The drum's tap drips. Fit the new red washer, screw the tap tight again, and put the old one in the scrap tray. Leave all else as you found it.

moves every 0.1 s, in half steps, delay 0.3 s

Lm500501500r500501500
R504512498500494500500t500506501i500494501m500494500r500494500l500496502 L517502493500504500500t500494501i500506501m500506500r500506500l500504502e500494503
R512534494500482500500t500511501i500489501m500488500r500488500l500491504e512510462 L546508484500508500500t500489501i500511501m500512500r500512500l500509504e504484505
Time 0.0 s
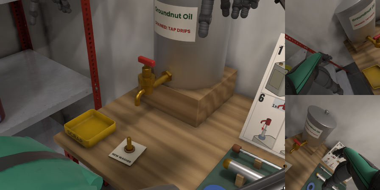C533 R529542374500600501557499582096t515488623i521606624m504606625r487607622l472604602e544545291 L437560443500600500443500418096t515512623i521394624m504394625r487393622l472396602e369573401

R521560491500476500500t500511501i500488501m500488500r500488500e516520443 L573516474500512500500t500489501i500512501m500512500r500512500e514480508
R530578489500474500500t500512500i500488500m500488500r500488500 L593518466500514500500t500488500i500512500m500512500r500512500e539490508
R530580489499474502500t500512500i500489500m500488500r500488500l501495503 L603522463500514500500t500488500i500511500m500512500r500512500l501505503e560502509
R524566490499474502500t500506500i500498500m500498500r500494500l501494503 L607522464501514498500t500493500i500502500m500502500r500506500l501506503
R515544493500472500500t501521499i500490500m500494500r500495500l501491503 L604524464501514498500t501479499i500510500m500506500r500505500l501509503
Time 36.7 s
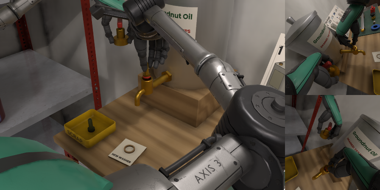C533 R497587421497600509521492597002t515538624i521554626m504556625r487549622l472551609e530559317 L481582450500600500400500502036t516478624i521428625m504427625r488433622l472430610e397563404

R501512498
Rt502509498i499494498m500496499
R498500499t501503499i500498499m500499499
Rt500499500i500501500m500501500r500501500l500501500
Rt500499500i500501500r500502500l500502500
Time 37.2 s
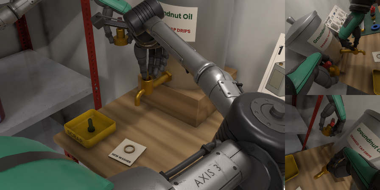C533 R497592421497600509521492597002t515538624i521554626m504556625r487549622l472551609e530561316 L481582450500600500400500502036t516478624i521428625m504427625r488433622l472430610e397563404

Rt500498500i500502500m500502500r500503500l500503500
R500500500t500498500i500502500m500503500r500503500l500503500 Lt501472492
Rt500494500i500507500m500506500r500507500l500506500
Rt500490500i500514499m500511500r500516500l500515500
Ri500511499m500509500r500515500l500512500
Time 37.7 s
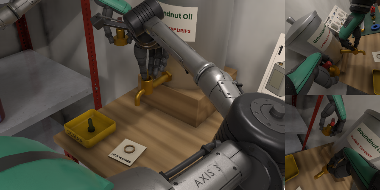C533 R497592421497600509521492597007t515536625i521556626m504559625r487551622l472553609e530561316 L481582450500600500400500502036t516478624i521428625m504427625r488433622l472430610e397563404

Rm500504500r500511500
Ri500501500l500506500
hold
hold
hold
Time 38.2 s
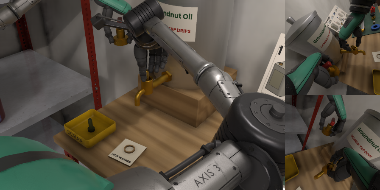C533 R497592421497600509521492597028t514526625i521569625m504569625r487568622l472567609e530561316 L481582450500600500400500502036t515478624i521428625m504427625r488433622l472430610e397563404

R501470498e498494503
R506442492
R524436466 Lt503472492i500517496
R547446438t500498500i500502500m500502500r500502500l500502500 L500498497500498500500
R562458421497500500500t500493500i500507500m500508500r500507500l500507500 L502498497500486500500
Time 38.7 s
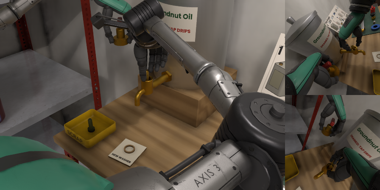C533 R497590421497600509521492597028t515525625i521568625m504568625r487569622l472571609e530561317 L481582450500600500400500502036t515478624i521428625m504427625r488433622l472430610e397562404

R566466415496500499500t500487500i500513500m500513500r500512500l501510500 L503498495502474501500
R566470415494500498500m500511500r500511500l501509500 L508500486502466501500
R566470415494500498500l500507500 L518502468500464500500
R565472413493500500500 L530504448500464500500
R567472413 L539504435500464500500t504472491
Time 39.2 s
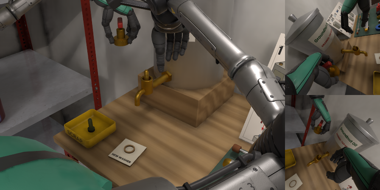C533 R509577406498600508521493597041t515519625i521575625m504575625r487575622l472577610e539557303 L482582450500600500400500492036t515478624i522428625m504427625r488433622l472430610e395564404

R567472413494500498500 L544506428500462500500e504508498
R566472415494500498500 L545506427498462499500
R557474428493498500500 L544508428498462499500
R545480444 L541506433500464500500
R526488467496500499500 L533504447500464500500
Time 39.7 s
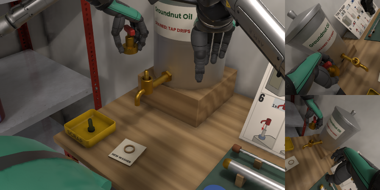C533 R529568381500600503522497598054t514512625i521581625m504581625r487582622l472584610e547554277 L491584434500600500410500456036t516478624i522428625m504427625r488433622l472430610e394568403

L523502465500466500500
L511502481500476500500
L505500489
hold
hold
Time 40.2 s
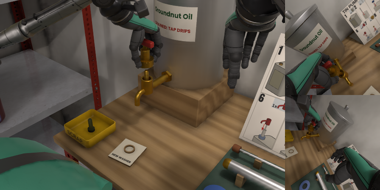C533 R537565370500600500521500598054t514512625i521581625m504582625r487582622l472584610e548553271 L499585420500600500429500430035t516478624i522428625m504427625r488433622l472430610e402569401

hold
hold
hold
L498508499
L497520498
L497526498
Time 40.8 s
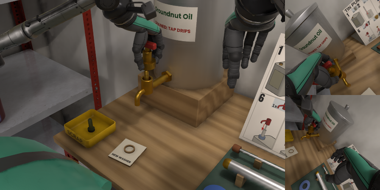C533 R537565371500600500521500598054t514512625i521581625m504582625r487582622l472584610e548553271 L500585420500600500430500428035t516478624i522428625m504427625r488433622l472430610e403569401

L498526499
L498524499
L498522499
L500518500
L500516500
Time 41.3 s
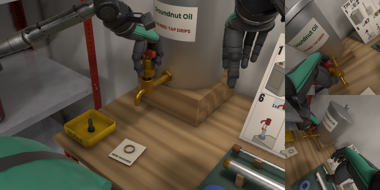C533 R537565371500600500521500598054t514512625i521581625m504582625r487582622l472584610e548553271 L499592419500600500430500428035t516478624i522428625m504427625r488433622l472430610e401572401

hold
L498502499500502500500
L498502499500514500500
L498502499500534500500
L498502499499564502500
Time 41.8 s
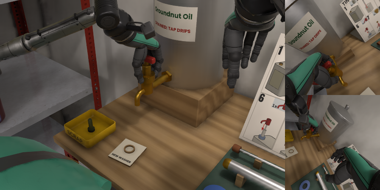C533 R537565371500600500521500598054t514512625i521581625m504582625r487582622l472584610e548553271 L499595419500600500430500428035t516478624i522428625m504427625r488433622l472430610e401574401

L497502498499590502500e478494506
L497502498500602500500
L497502498500604500500
L497502498498604499500
L497502498498600499500
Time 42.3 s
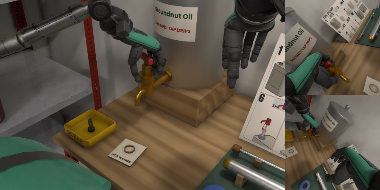C533 R537565371500600500521500598054t514512625i521581625m504582625r487582622l472584610e548553271 L499595419499600500401499483035t516478624i522428625m504427625r488433622l472430610e397573402

L500502497498572499500
L501502496500540500500t501479495i499513497m500509498
L501502496500520500500t500492499i500504499m500503499
L500502497500512500500t500499500i500499500m500499500r500499500l500499500
L500502497499508502500t501500500i500498500m500498500r500498500l500498500
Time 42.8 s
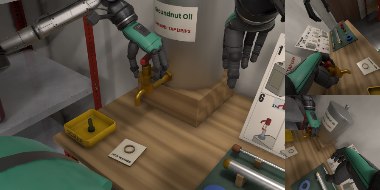C533 R537565371500600500521500598054t514512625i521581625m504582625r487582622l472584610e548553271 L499595420501600500415500552035t516478624i521428625m504428625r488433622l472430610e408569400

L500498497t501501499i500497500m500497500r500497500l500497500
L501478498502500501500t500501499i500497500m500497500r500497500l500497500
L500454500t500505500i500494500m500494500r500493500l500493500
L498436499t499511500i500491500m500491500r500487500l500487500
L498436499t499509500i500493500m500494500r500487500
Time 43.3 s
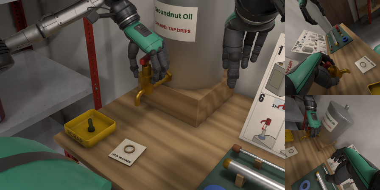C533 R537565371500600500521500598054t514512625i521581625m504582625r487582622l472584610e548553271 L499594419500600500418500558042t517482624i521425625m504424625r488430622l472428610e410568399

L500454500t499505500
L500476500t499500500
hold
hold
hold
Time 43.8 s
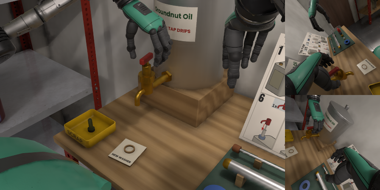C533 R537565371500600500521500598054t514512625i521581625m504582625r487582622l472584610e548553271 L498581419500600500418500558059t515491624i521417625m504417625r488416622l472415610e412561400

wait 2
L524500505
L547502509
L558502502
L554502487500500500500
L539500466
L521498451
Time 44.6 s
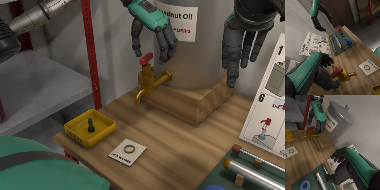C533 R537565371500600500521500598054t514512625i521581625m504582625r487582622l472584610e548553271 L505582420500600500418500557058t515490624i521417625m504417625r488416622l472415610e421556396

L493500448t501494501e463532520
L465500456t504493501
L446500479t506495501
L444500506t507499500
L456502535t505503500
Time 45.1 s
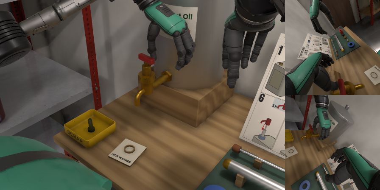C533 R537565371500600500521500598054t514512625i521581625m504582625r487582622l472584610e548553271 L510582411500600500418500558058t510489624i521417625m504417625r488416622l472415610e418560397

L477502550t503505500
L509500553t500507500
L534500542t498506500
L548502515t496505500
L551500490t495503500
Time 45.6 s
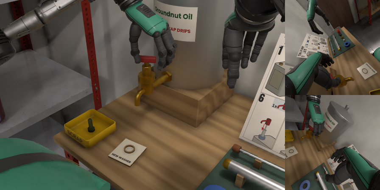C533 R537565371500600500521500598054t514512625i521581625m504582625r487582622l472584610e548553271 L500582417500600500418500557054t520486624i521417625m504417625r488416622l472415610e414560399

L540500465t495499500
L522500449t496495500
L494500447t498492500
L468498455t503491500
L447500477t507493501e439530527
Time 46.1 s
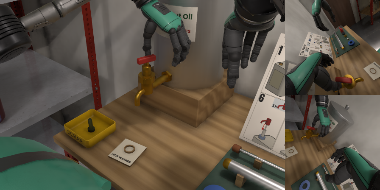C533 R537565371500600500521500598054t514512625i521581625m504582625r487582622l472584610e548553271 L511582416500600500418500557066t513498624i521417625m504417625r488416622l472415610e423557394

L440500504t508498501
L455502532t507502501
L477504550t504504500
L507502552t502506500
L534500542t499506500
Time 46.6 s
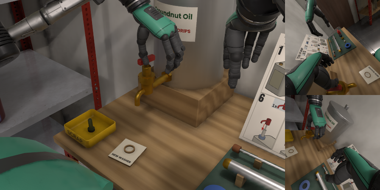C533 R537565370500600500521500598054t514512625i521581625m504582625r487582622l472584610e548553271 L502582411500600500418500558051t515483624i521417625m504417625r488416622l472415610e412563399

L548500515t497505500
L551500490t494503500
L539500466t494499500
L523500450t495495500
L494500447t498492500
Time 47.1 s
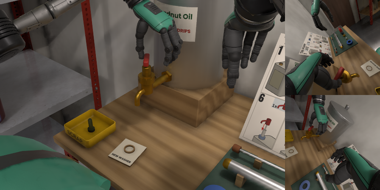C533 R537565371500600500521500598054t514512625i521581625m504582625r487582622l472584610e548553271 L507582420500600499418500557062t520494624i521417625m504417625r488416622l472415610e423555394

L467500454t503491500
L447500477t506493501
L443500504t508498501e444520524
L455502532t506502501
L475504551t504505500
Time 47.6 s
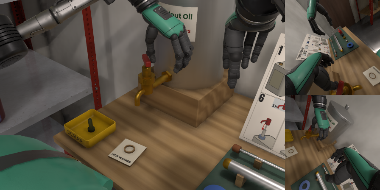C533 R537565371500600500521500598054t514512625i521581625m504582625r487582622l472584610e548553271 L509583410500600500418500558056t508488624i521417625m504417625r488416622l472415610e418561396

L506502553t502507500
L531502542t499507500
L547502517t497506500
L553500491t495503500
L542500466t494499500
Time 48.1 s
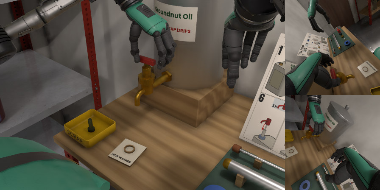C533 R537565371500600500521500598054t514512625i521581625m504582625r487582622l472584610e548553271 L502583419500600499418500557056t520488624i521417625m504417625r488416622l472415610e417559398

L522500449t495495500
L493500448t498492500
L468498455t503491500
L456500476t506492501
L454502496t508498501
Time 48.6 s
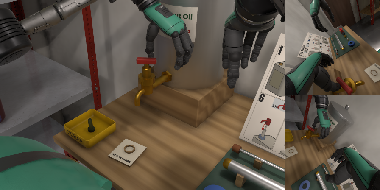C533 R537565371500600500521500598054t514512625i521581625m504582625r487582622l472584610e548553271 L511583414500600500418500558064t509496624i521417625m504417625r488416622l472415610e421559395

L463502510t507501501
L476502513t505504500e479498509
L489502509t503505500e489496505
Lt501506500
Lt500507500
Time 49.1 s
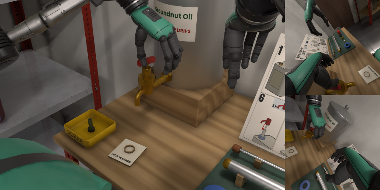C533 R537565370500600500521500598054t514512625i521581625m504582625r487582622l472584610e548553271 L502583411500600500418500558052t516484624i521417625m504417625r488416622l472415610e412564399

Lt499507500
Lt498507500
Lt497506500
hold
Lt497504500
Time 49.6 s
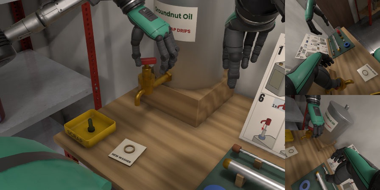C533 R537565370500600500521500598054t514512625i521581625m504582625r487582622l472584610e548553271 L502583411500600500418500557057t518489624i521417625m504417625r488416622l472415610e411564399

Lt497503500
Lt497502500
Lt497501500
hold
L499496502
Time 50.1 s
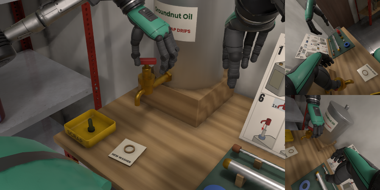C533 R537565371500600500521500598054t514512625i521581625m504582625r487582622l472584610e548553271 L502583411500600500418500557060t516492625i521417625m504417625r488416622l472415610e411564399

L498476506t497500500
L498454513
L492464531
L486488547500496500500t499499499
L489502539500466500500t501499500
L494502518502430501500t502499500
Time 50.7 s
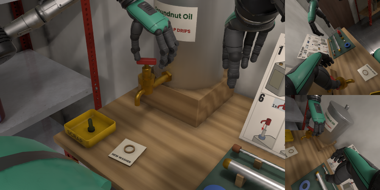C533 R537565371500600500521500598054t514512625i521581625m504582625r487582622l472584610e548553271 L501577414500600500418500557059t514491625i521417625m504417625r488416622l472415610e413559399

L496500502502410501500
L498498496500406500500e445512515
L501498496498406499500
L501498498498406499500
L503500500500406500500
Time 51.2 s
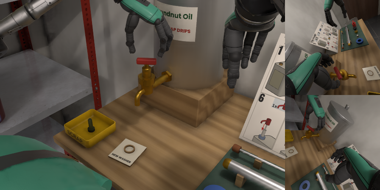C533 R537565371500600500521500598054t514512625i521581625m504582625r487582622l472584610e548553271 L499577420499600500400499509058t515490625i521417625m504417625r488416622l472415610e402563403

L500500500500406500500
L501498498500406500500
L501498498500406500500
L501500498499406502500e563476481
L501504498499410502500
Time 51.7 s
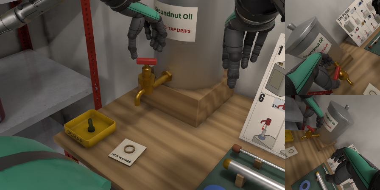C533 R537565371500600500521500598054t514512625i521581625m504582625r487582622l472584610e548553271 L499577420500600500428500430058t515490625i521417625m504417625r488416622l472415610e403561403

L500520497500440503500
L500544497500476503500
L497570500
L499580502t500498500i500503500m500502500r500502500
L500570500t500495500i500505500m500505500r500505500l500503500
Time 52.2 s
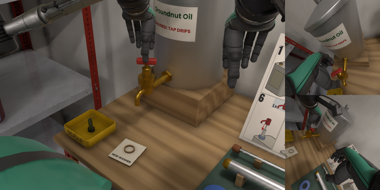C533 R537565370500600500521500598054t514512625i521581625m504582625r487582622l472584610e548553271 L500580420501600500490501401058t515490625i521417625m504417625r488416622l472415610e415560398

L500548500i500505500
L498524499t500496500i500505500m500505500r500505500l500503499
L498506499t500496500i500505500m500505500r500505500l500503499
Lt500496500i500505500m500505500r500505500l500504500
Lt500496500i500505500m500505500r500505500l500506500
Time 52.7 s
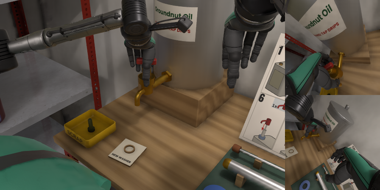C533 R537565371500600500521500598054t514512625i521581625m504582625r487582622l472584610e548553271 L499597420500600500490500400050t515486625i521422625m504421625r488420622l472418610e413567398

Lt500496500i499500500m500505500r500505500l500506500
Lt500496500m500499500r500505500l500505500
Lt500495500i500499500m500499500r500505500l500505500
Lt500494499i500504500m500503499l500505500
Lt502478494i500514497m500510497
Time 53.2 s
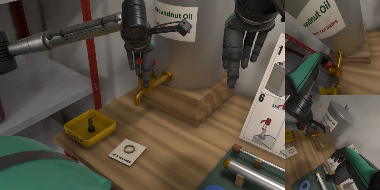C533 R537565371500600500521500598054t514512625i521581625m504582625r487582622l472584610e548553271 L499597420500600500490500400040t515481625i521426625m504427626r488427622l472424609e413567398

Lt503465487i499522494m501514496
Lt502472491i499517496m501512497
L500498500500514500500t502472491i499518496m501512497r500502500l500501500
L500498500500530500500e473496513
L500498500500538500500
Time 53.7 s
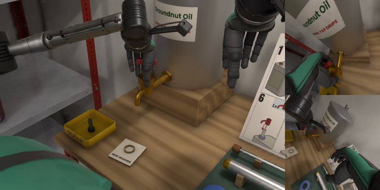C533 R537565371500600500521500598054t514512625i521581625m504582625r487582622l472584610e548553271 L499597420500600500490500400035t516477624i521427625m504427625r488432622l472431609e413568398

L500498500500538500500
L500498500500538500500t501469489i500519495m501513496
L500498500500540500500t501465487i500521494m501513496
L500498500498540499500t501461484i500523493m501514495
L500498500498540499500t501460483i499524492m501515495
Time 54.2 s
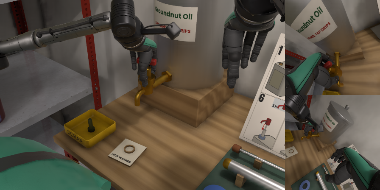C533 R537565371500600500521500598054t514512625i521581625m504582625r487582622l472584610e548553271 L499597420499600500460500408035t517478624i521427625m504428625r488434622l472431609e406568401

L503498500501540498500
L503498500501540498500t498461483
L501498498500540500500e478496504
L503498500498540499500
L503498500498540499500t495461483
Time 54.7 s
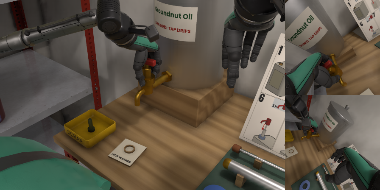C533 R536565371500600500521500598054t514512625i521581625m504582625r487582622l472584610e548553271 L499597420500600501430500428034t521477624i520427625m503429625r488434622l472431609e398569402

L503498500500540500500
L504498498500542500500t492461484i501525493
L502498497498542499500t490461484
L500498500500534500500t489461483i500522493
L495498507501526498500t494468488i499515495m501512496
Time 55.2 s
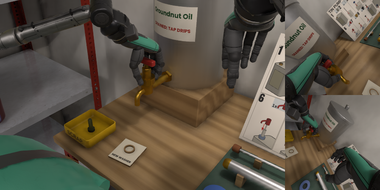C533 R537565371500600500521500598054t514512625i521581625m504582625r487582622l472584610e548553271 L499597420500600500410500457033t524476624i521429625m503429625r488434622l472431609e395569403

L495498511500518500500t496489497i499503499m501505499
L496498512500514500500t500502500i499496501m501500500
Lt499503500i500496501m500499500r500499500l500498500
Lt498503500i500496500m500498499r500497500l500497500
Lt497502500i500497500m499498500r500496500l500496500
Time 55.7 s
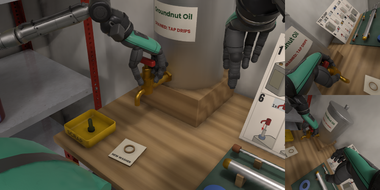C533 R537565370500600500521500598054t514512625i521581625m504582625r487582622l472584610e548553271 L500597418500600500402500479030t525475624i522432624m503428626r488434622l472431609e395569403

Lt497505500i500495500m500495500r500493500l500494500
Lt494511500i499488500m500490500r500488500l500488500
Lt491516500i499485500m501488500r500485500l500485500
Lt494510500i499491500m501493500
Lt497503500
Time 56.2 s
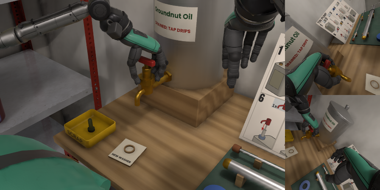C533 R537565371500600500521500598054t514512625i521581625m504582625r487582622l472584610e548553271 L499597420500600500402500480046t522484624i522423625m503422625r488426622l472423609e395569403

L498496499t499500500i500499500m500498500r500496500l501498500
L498482499t499505500i500494500m500493500r500493500l501495499
L500460500
L501432498l500496499
L497410498e514454508
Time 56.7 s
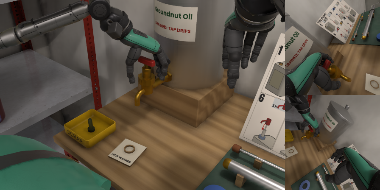C533 R537565371500600500521500598054t514512625i521581625m504582625r487582622l472584610e548553271 L499595420500600500402500480067t515494624i521412625m504413625r488412622l472410609e395569403

L490400493e507450507
L474408484e495458507
L450430467e465478507
L427452455e443490508
L416468449
